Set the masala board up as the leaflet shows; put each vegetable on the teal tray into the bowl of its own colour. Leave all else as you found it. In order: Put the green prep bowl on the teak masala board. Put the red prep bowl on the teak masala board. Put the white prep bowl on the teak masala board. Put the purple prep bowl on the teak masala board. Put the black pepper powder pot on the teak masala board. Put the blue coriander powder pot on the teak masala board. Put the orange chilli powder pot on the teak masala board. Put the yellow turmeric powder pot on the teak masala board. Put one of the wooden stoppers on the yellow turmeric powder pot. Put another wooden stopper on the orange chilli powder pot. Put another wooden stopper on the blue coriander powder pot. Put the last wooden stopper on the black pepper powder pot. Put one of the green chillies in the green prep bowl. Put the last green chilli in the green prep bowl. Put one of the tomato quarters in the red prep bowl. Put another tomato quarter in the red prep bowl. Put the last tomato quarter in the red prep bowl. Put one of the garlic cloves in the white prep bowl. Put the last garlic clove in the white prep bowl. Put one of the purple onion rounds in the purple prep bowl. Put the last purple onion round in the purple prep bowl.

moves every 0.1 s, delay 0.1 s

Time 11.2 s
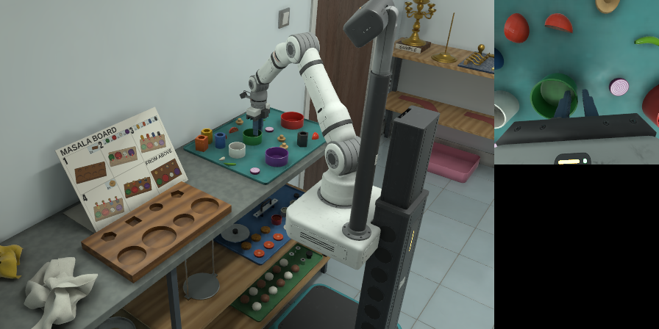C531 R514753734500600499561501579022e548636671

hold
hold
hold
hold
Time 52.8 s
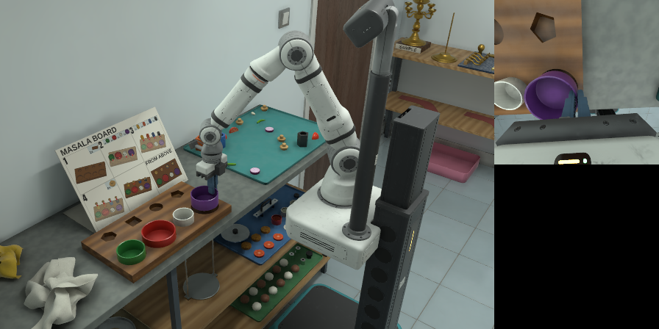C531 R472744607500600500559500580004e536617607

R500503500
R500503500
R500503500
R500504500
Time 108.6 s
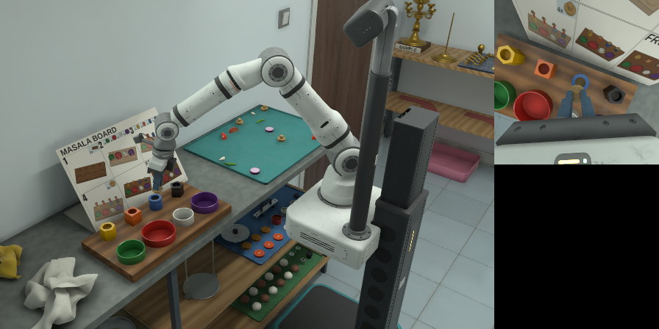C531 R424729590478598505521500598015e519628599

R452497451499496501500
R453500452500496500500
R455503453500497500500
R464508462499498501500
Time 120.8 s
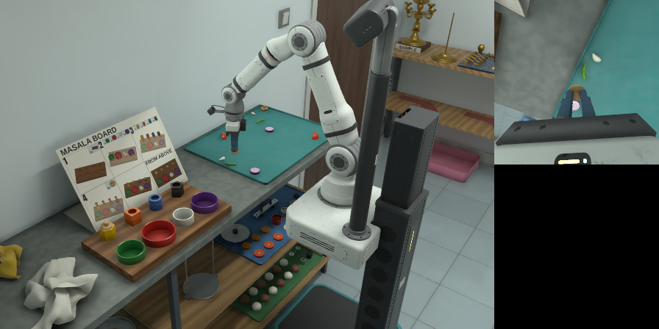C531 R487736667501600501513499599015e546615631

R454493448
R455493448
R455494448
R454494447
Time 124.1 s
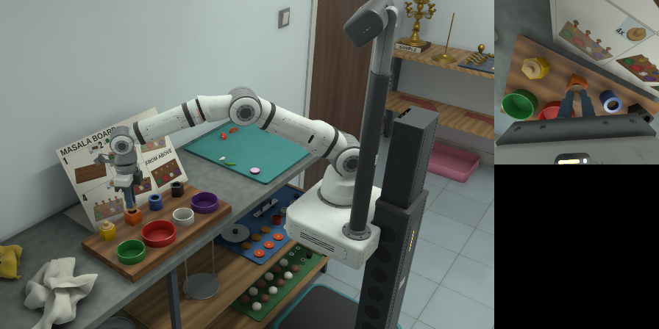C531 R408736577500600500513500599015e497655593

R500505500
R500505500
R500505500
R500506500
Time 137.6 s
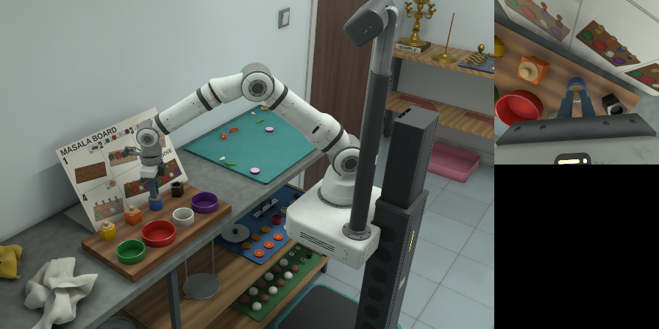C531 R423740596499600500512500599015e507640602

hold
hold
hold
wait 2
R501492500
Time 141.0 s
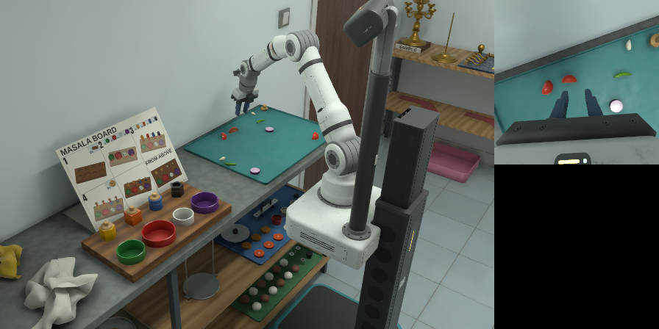C531 R497736751483596522580500559032e548633668

R530503563503509501500
R530503562503508501500
R529505563503507501500
R529508562503507501500
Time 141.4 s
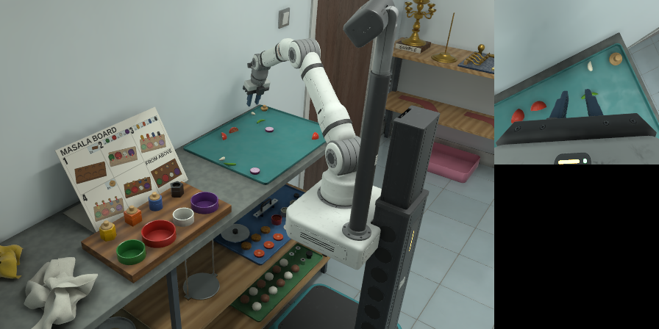C531 R510737778484595527587500549032e552646682

R528511558503506501500
R522515547502504501500
R515518533502503500500
R507515517
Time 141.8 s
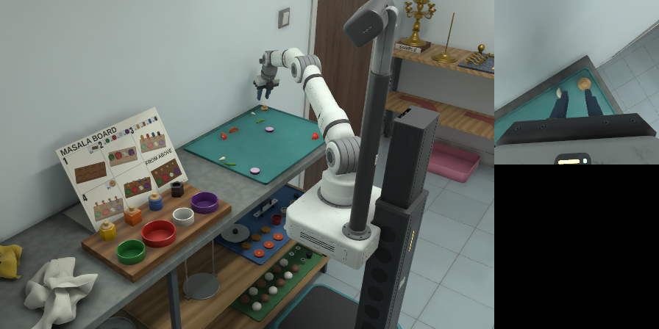C531 R521741801485594531591500541032e556666696

R502510506
R500505501
hold
hold
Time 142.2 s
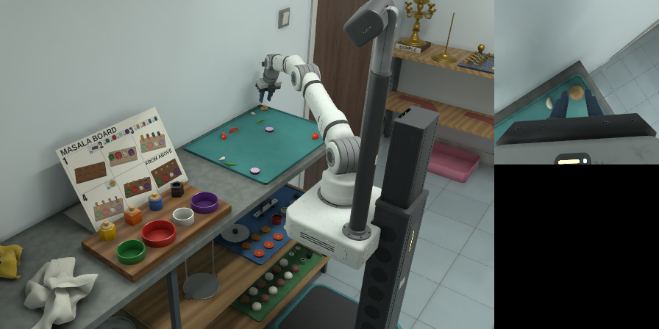C531 R523746806486594532592500540032e557674699

hold
hold
hold
R500505500500500501500
R500511499
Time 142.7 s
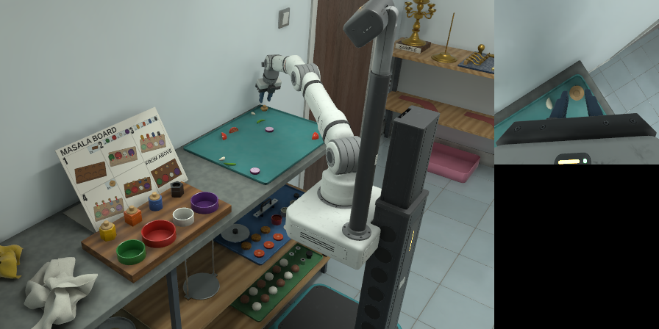C531 R523747806486594532592500540032e557674699

R500514499
R499513499
R499510500
R500507500
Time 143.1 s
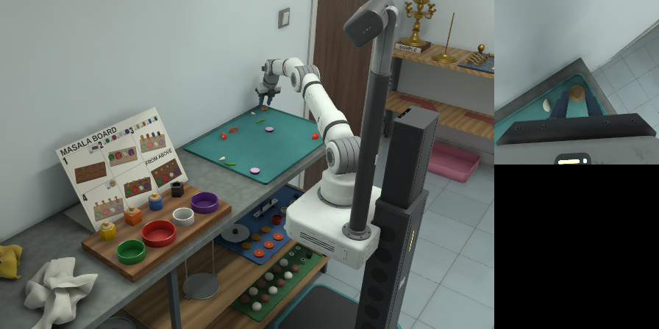C531 R523752806486594532592500540032e557675700

hold
hold
R500500500
R500500500499500500477
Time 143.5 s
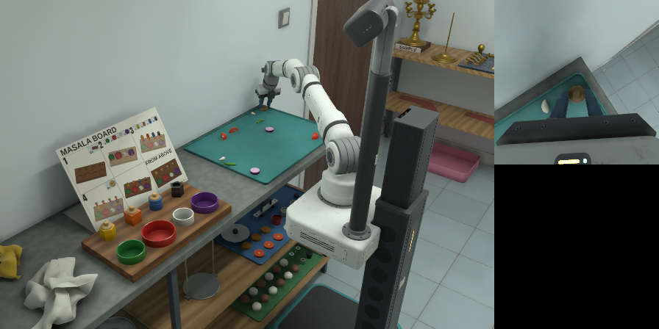C531 R523754806485593532592500540032e556676700

hold
R501500500500500500500
hold
hold
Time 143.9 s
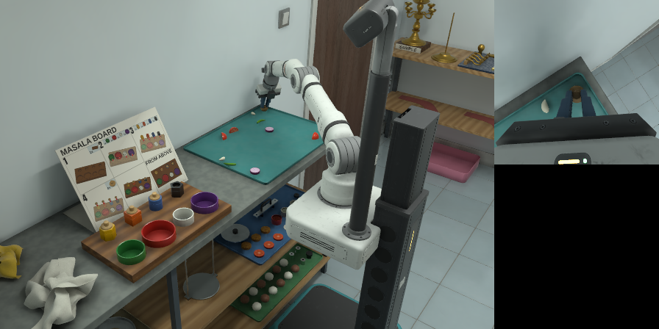C531 R523754806485594532592501540016e556677700

hold
R500500500500500500494
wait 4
R500494500
R499487498
R497482492
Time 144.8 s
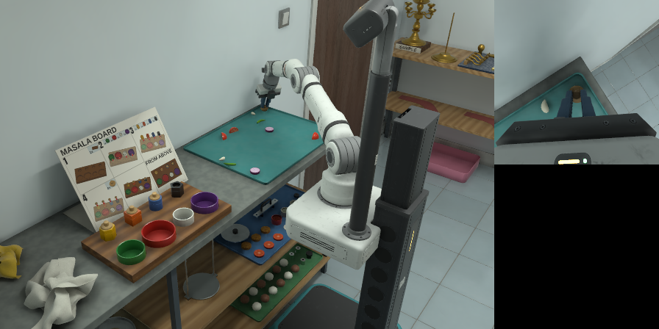C531 R523753806486594532592501540015e557676700

R493480483
R486480468
R479482453
R475485443
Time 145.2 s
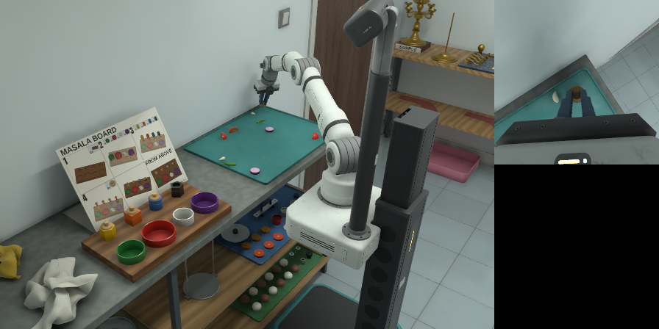C531 R520745799485594532592501540015e555663694

R474488440
R474491439
R474493439
R473494439
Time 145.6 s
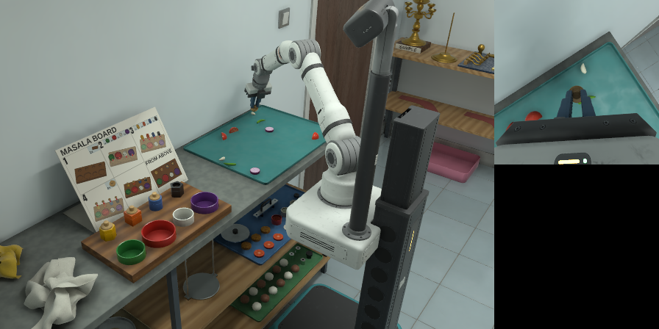C531 R509740774485593533592500540015e551642679

R473494439
R473494439
R473494439
R473494439
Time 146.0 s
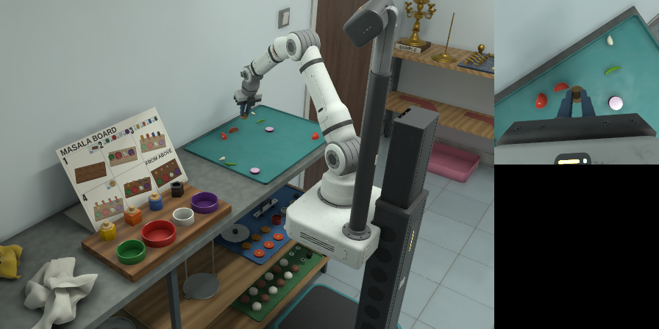C531 R497737748485593533592500540015e547630664

R474494440
R474494440
R473494439
R473494439
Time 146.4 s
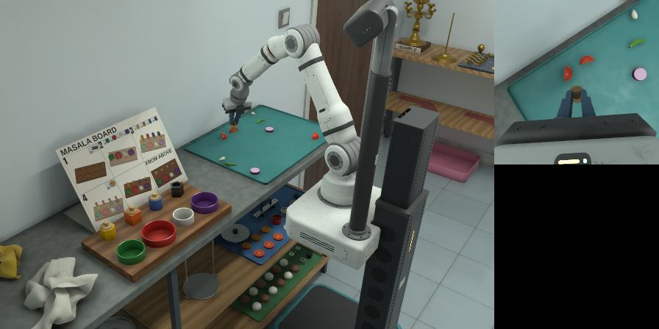C531 R486735722485593532592500540015e545623649

R473494439
R473493440
R473493439
R473494439
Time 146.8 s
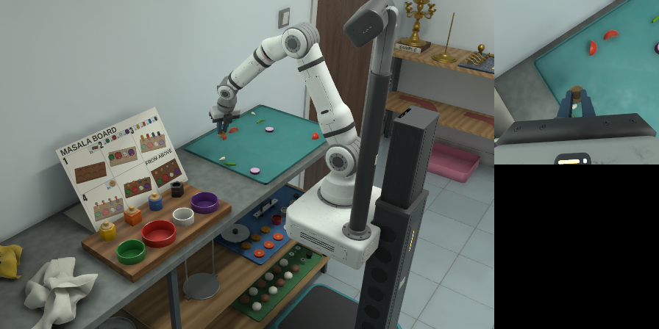C531 R474732696485593532592500540015e542618636

R473494439
R473494439499500500500
R473494439
R473494440
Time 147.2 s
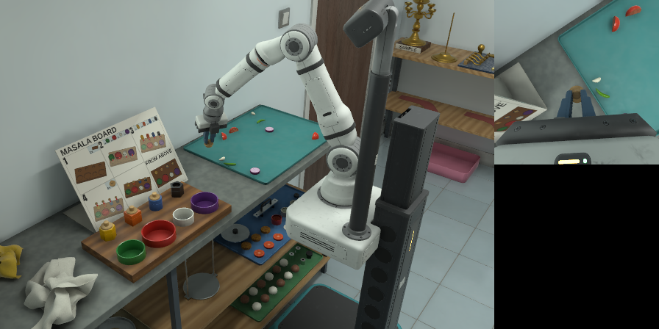C531 R463730670486594532592500540015e540617624

R473495440
R473495439
R473496439
R473499440
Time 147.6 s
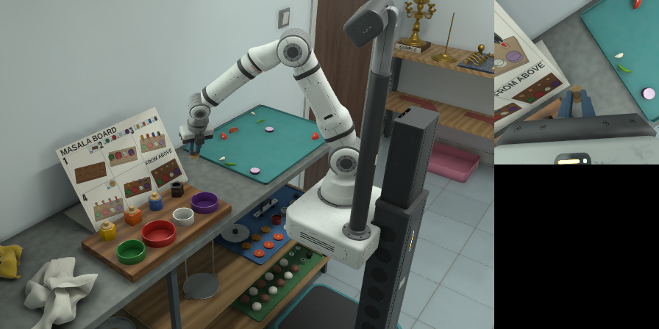C531 R451727644486594532592500540015e535618615

R474503443
R479509454
R486513467
R493513483
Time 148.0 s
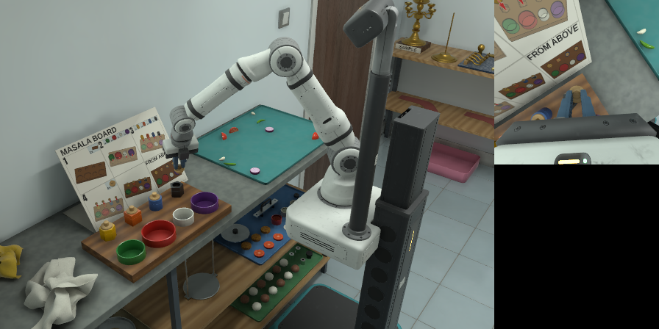C531 R441728621486594532592500540015e527622605

R497509494
R500505500
hold
R500500500
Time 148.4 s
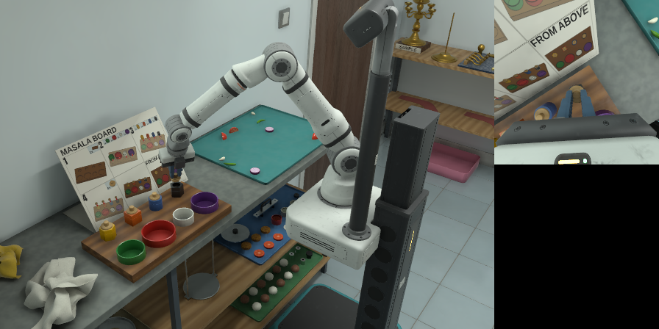C531 R439733616486594532592500540015e524624603

hold
R500500500
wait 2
R500501500
R500503500
R500504500
R500504500
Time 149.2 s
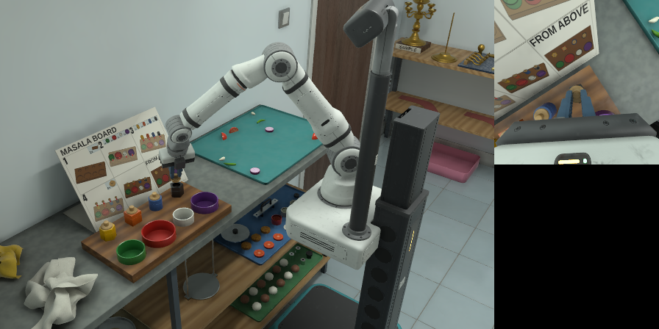C531 R439733616486594532592500540015e524625603

R501505499
R501505499
R500505500
R500505500
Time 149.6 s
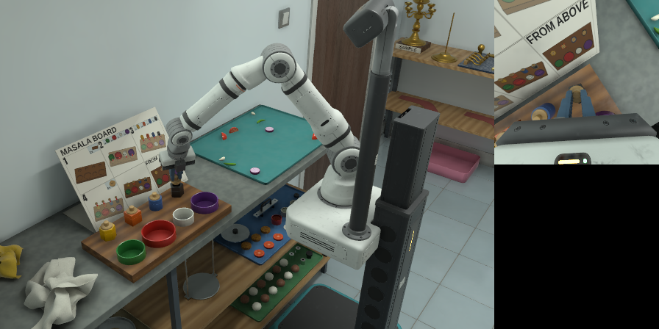C531 R439735616486594532592501540015e523625603

R500505500
R500505500
R500505500
R500506500
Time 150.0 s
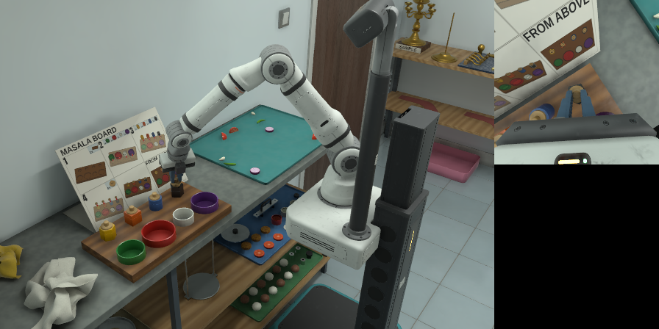C531 R439738616486594532592500540015e522626603

R500504500
R500502500
R500500500
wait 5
R500500500500500500512
hold
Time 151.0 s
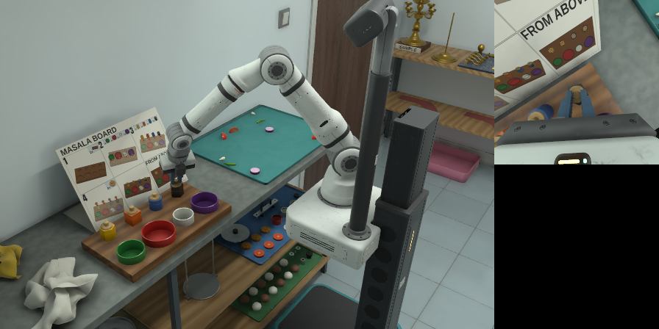C531 R439739616486594532592500540015e521627603

hold
hold
hold
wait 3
R500495500
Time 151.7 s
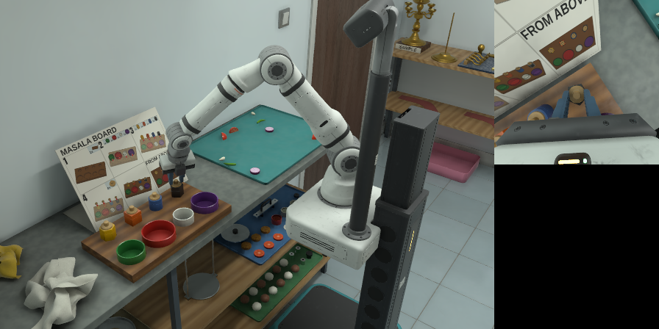C531 R439739616486594532592500540027e521627603

R501489501500500500495
R506484507499498500500
R512483516498494499500
R523488530497488498500
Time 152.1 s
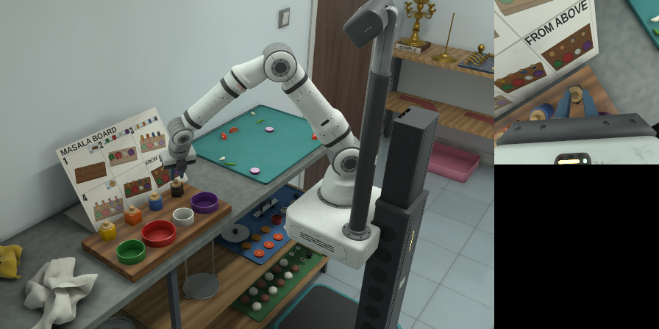C531 R441734618485594530591501542022e524625604

R532493542495481497500
R538498549493475495500
R540502551493471493500
R540505550494469492500
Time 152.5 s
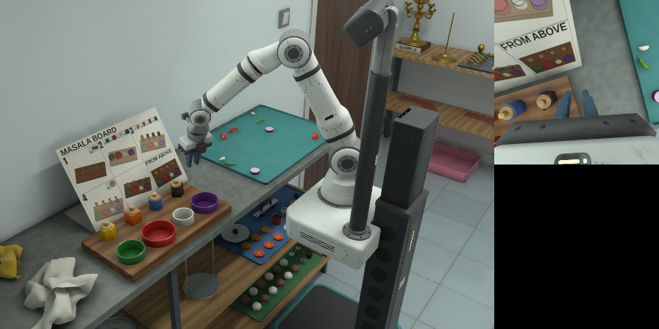C531 R454732636483597518574501567022e535617613

R540507549495469492500
R540509550495468491500
R541512551496469491500
R540517550498472491500
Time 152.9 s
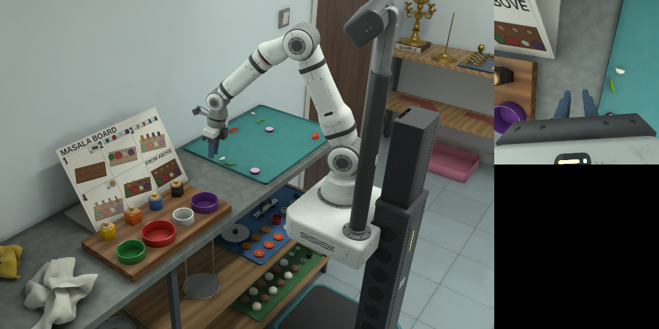C531 R471735657490599503537501593022e542616625

R537522546499475492500
R528527535500482494500
R518529523501489496500
R509523511
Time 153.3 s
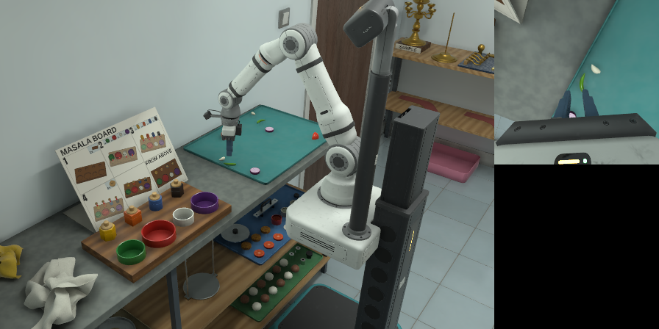C531 R485745674499600499507501600022e541619636

R502514504501498499500
R500506501
hold
R500500499
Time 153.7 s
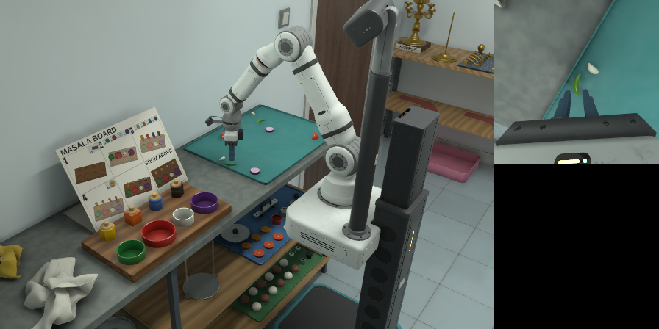C531 R487750676500600500504500600022e537622640

hold
R500500500
hold
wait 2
R500506500
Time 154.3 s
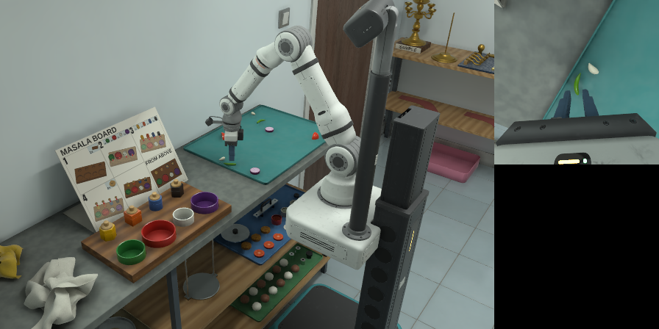C531 R487750676500600500504500600022e537622640

R499512500499501500500
R499515500
R500515500500500500497
R501512500501500500496
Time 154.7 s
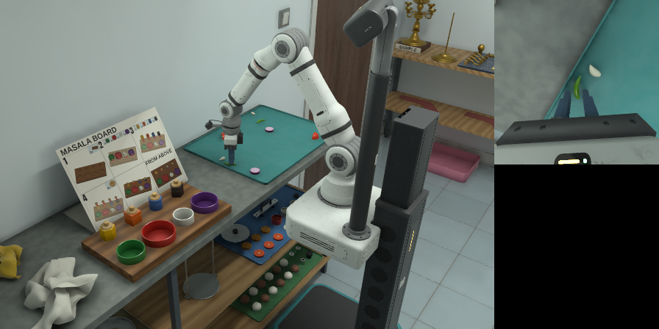C531 R486755676500600499505501600022e535624642

R500508500
hold
R500501500
R501499500500500500497
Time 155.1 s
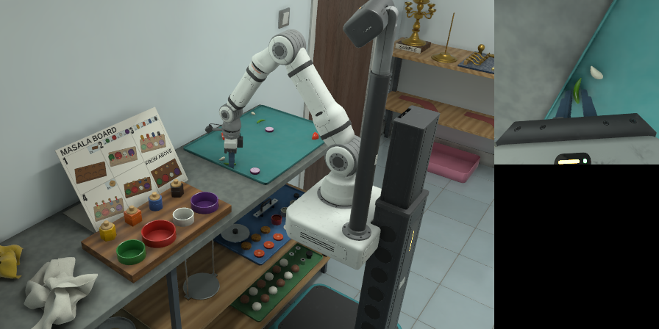C531 R486758676500600500505500600018e533626643

hold
R500500500500500500497
hold
R500500500500500500497
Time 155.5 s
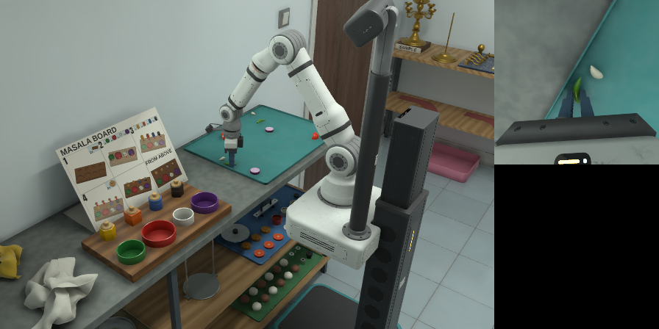C531 R487758676500600500505500600012e533626643

hold
hold
hold
R500495500
R500489499
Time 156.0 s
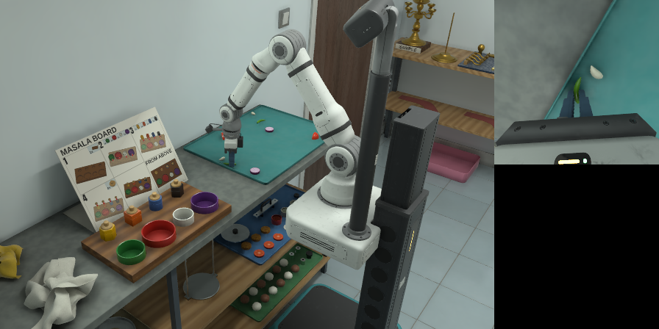C531 R487758676500600500505500600009e533626643

R499480497
R497474492500501500500
R492468477500502500500
R487466461500503500500
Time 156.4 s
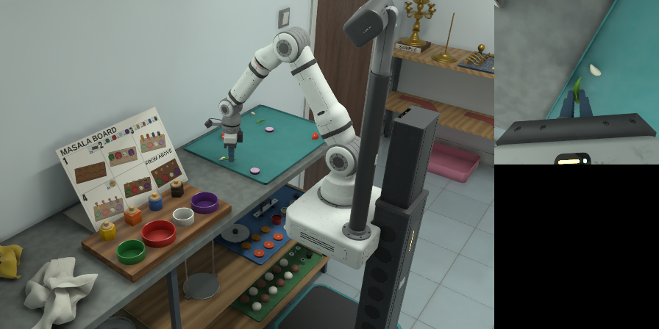C531 R486751675500600500506500600009e537622640

R482472448500504500500
R479481442499505500500
R477490439499505500500
R477495437499506500500
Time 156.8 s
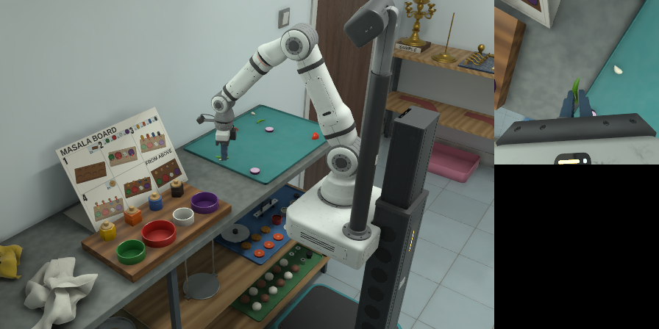C531 R479739655500600500511500599009e541617627

R477497436499506500500
R476498437499506500500
R474499437500506500500
R473500438500507500500
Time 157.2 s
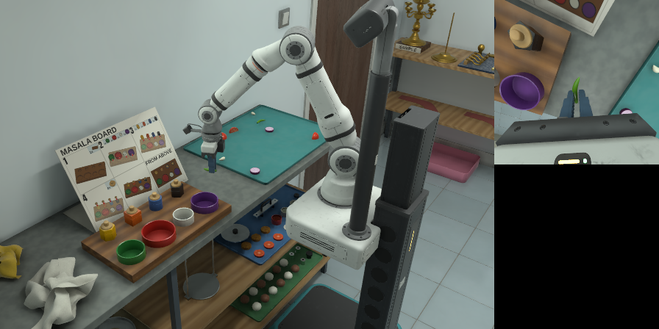C531 R469737629500600500520500598009e537617616

R472500438499507500500
R471500439499507501500
R469500440499507501500
R468500440499507500500
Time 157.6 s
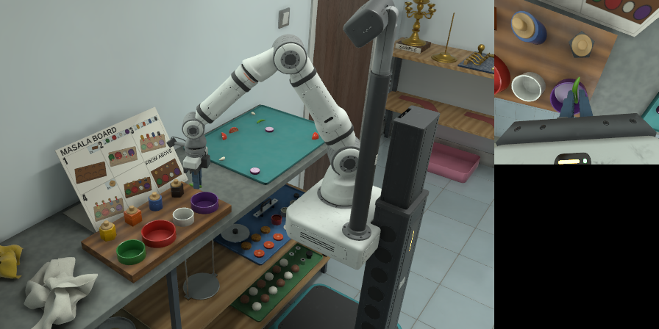C531 R457737603500600500529499596009e530620605

R466500441499506500500
R465500442499506500500
R464500443500506500500
R463500443500506501500
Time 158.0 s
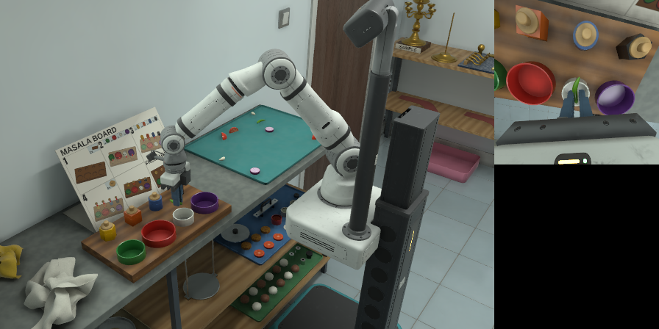C531 R443737578501600500538500592009e520628594

R462501443499506501500
R462502444499505500500
R462505445499504500500
R464508447500504501500
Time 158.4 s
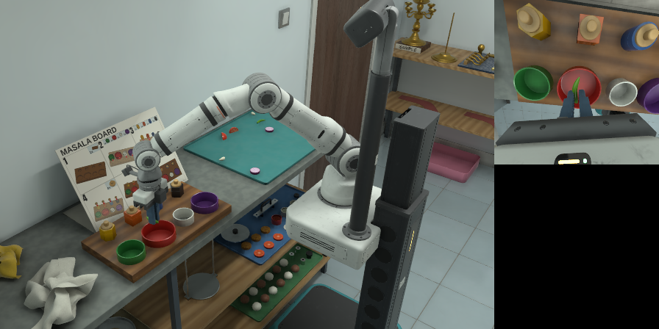C531 R427737554501600500546499589009e509643582

R470514456500503501500
R477520467
R487525482499501500500
R495527494
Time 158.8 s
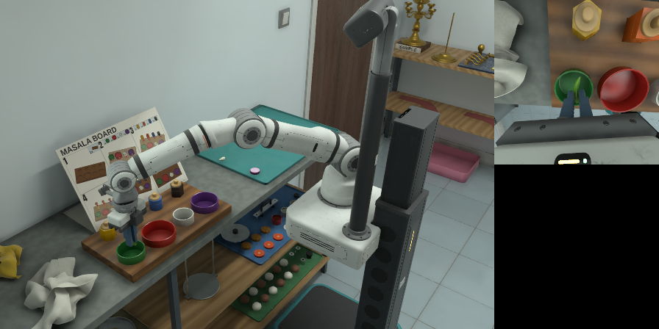C531 R415742535501600501550499587009e498666571

R499525500
R500522501
R499513500
R500504500500500501500
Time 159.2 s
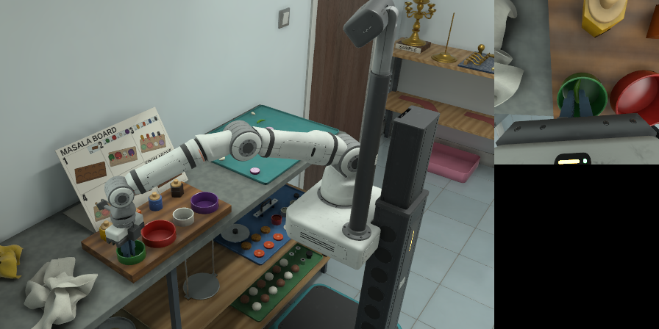C531 R413753533501600500550500586009e496672570

R500500500
hold
R500500500500500500507
hold
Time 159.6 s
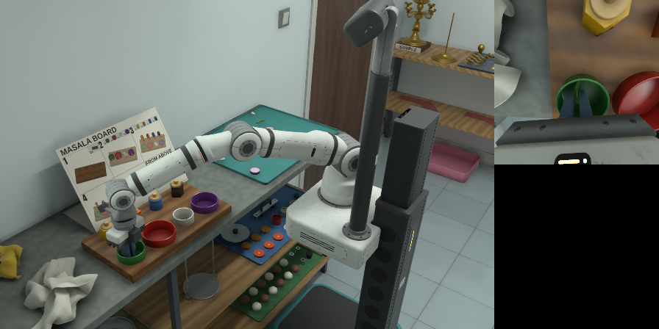C531 R413754533500600500550500586009e496672569

hold
hold
hold
hold
R500492500
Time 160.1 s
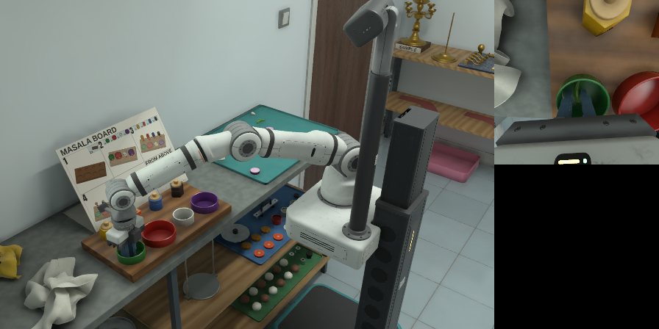C531 R413754533500600500550500586016e496672569

R500484500
R500476500
R501472503500500500513
R507473514500498500500
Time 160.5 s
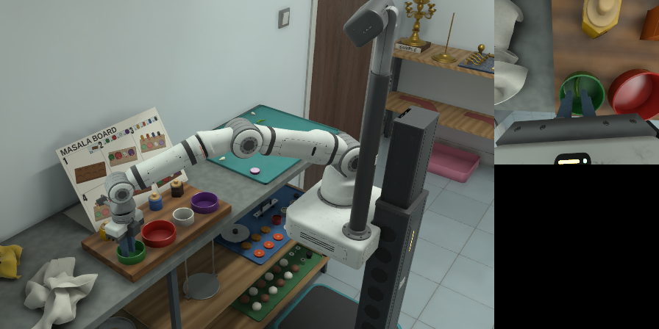C531 R413747533500600500550500586016e497670570

R515476528500497500500
R523482544500496500500
R529489555500494499500
R532495561500493499500
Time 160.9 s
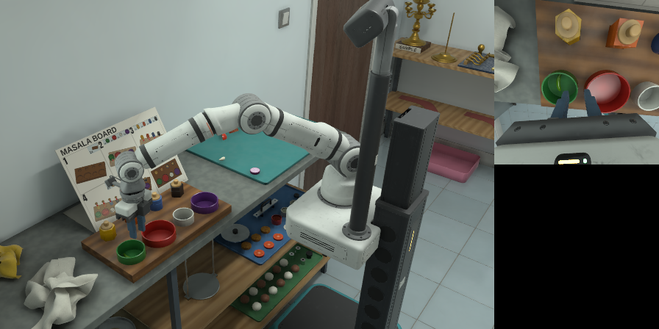C531 R421738547500600500546500589029e503654577

R532498561500493500500
R532500561501492500500
R532501561501491499500
R532501561501491499500
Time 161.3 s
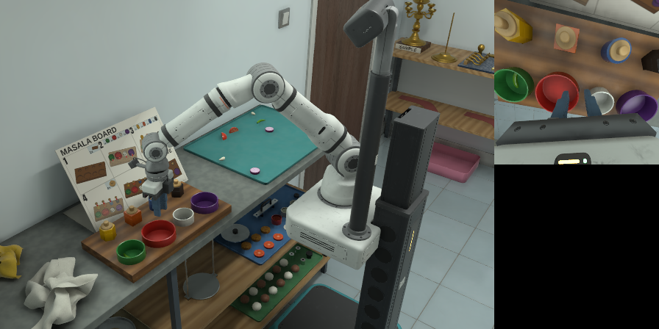C531 R434737573500600500535500594029e513635590

R532501561500491500500
R532501561500490500500
R531501562501489500500
R530501562501489499500
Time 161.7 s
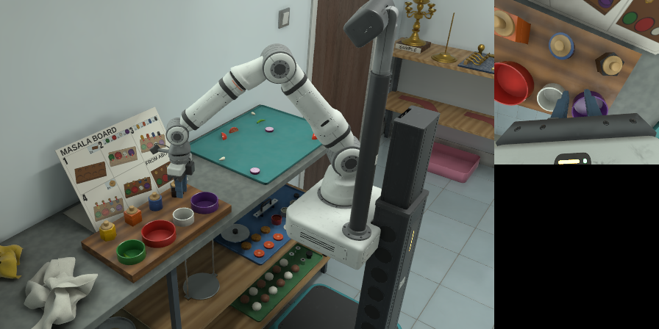C531 R448738599499600499522501598029e523625603

R531501561501489499500
R530502562501489500500
R530502562501489500500
R529501563500489499500
